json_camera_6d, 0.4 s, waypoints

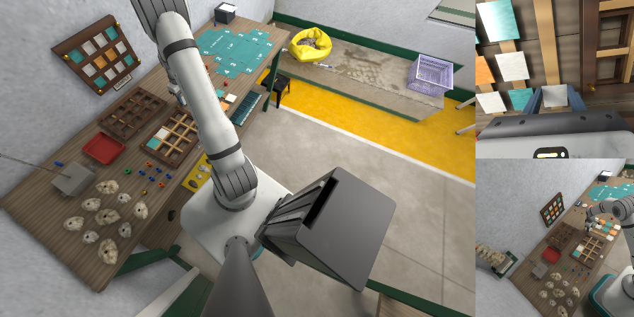R -282 -316 852, 0 41 91, -52 78 -35, 49. Base. Camera 1486, 0 -41 -91
{"arm": {"position": [-0.282, -0.316, 0.852], "rotation": [0.854, 0.475, -0.213, -0.521, 0.777, -0.354], "gripper": 0.049}, "base": [0.000, 0.000, 0.000]}

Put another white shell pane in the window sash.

{"arm": {"position": [-0.282, -0.324, 0.834], "rotation": [0.854, 0.475, -0.213, -0.521, 0.777, -0.354], "gripper": 0.042}, "base": [-0.001, 0.000, 0.000]}
